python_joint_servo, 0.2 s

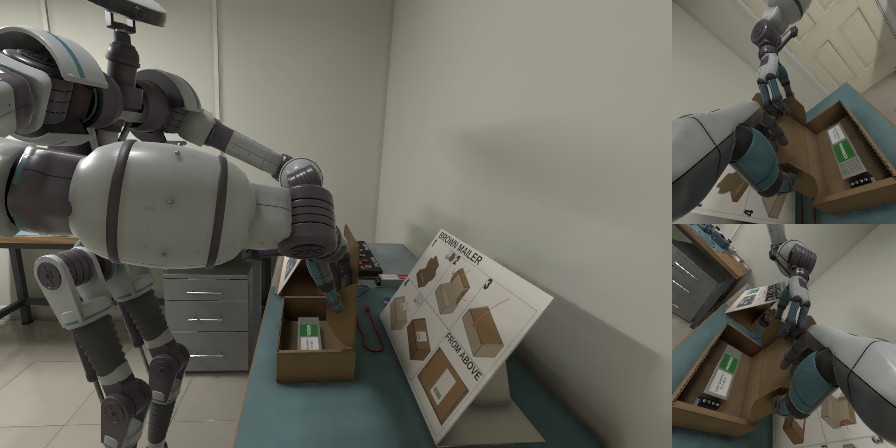R joints 78 58 -78 91 129 -50 -89, 695 -218 186, 24 30 -92, -8 95 29, 49, tips 20 22 154, 30 92 155, 6 91 154. L joints 71 42 -76 115 38 -42 15, 645 -43 187, 37 -14 -92, -42 86 -29, 50, tips 21 -21 153, 30 -92 154, 5 -91 155. Torso joints 541. Base. Camera 786 -827 468, -16 96 -23, 98 18 5
right.servo_j([1.359, 1.012, -1.354, 1.585, 2.253, -0.879, -1.558])
right.gripper.move(0.049)
right.move_thumb(0.020, 0.022, 0.154)
right.move_index(0.030, 0.092, 0.155)
right.move_middle(0.006, 0.091, 0.154)
left.servo_j([1.239, 0.725, -1.331, 2.014, 0.663, -0.727, 0.267])
left.gripper.move(0.050)
left.move_thumb(0.021, -0.021, 0.153)
left.move_index(0.030, -0.092, 0.154)
left.move_middle(0.005, -0.091, 0.155)
torso.move(0.541)
base.move(0.000, 0.000, 0.000)

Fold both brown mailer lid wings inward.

right.servo_j([1.351, 1.011, -1.357, 1.624, 2.235, -0.829, -1.507])
right.gripper.move(0.046)
right.move_thumb(0.024, 0.026, 0.153)
right.move_middle(0.005, 0.093, 0.154)
left.servo_j([1.218, 0.683, -1.311, 2.003, 0.606, -0.760, 0.315])
left.gripper.move(0.046)
left.move_thumb(0.024, -0.026, 0.153)
left.move_index(0.030, -0.093, 0.154)
left.move_middle(0.005, -0.093, 0.155)
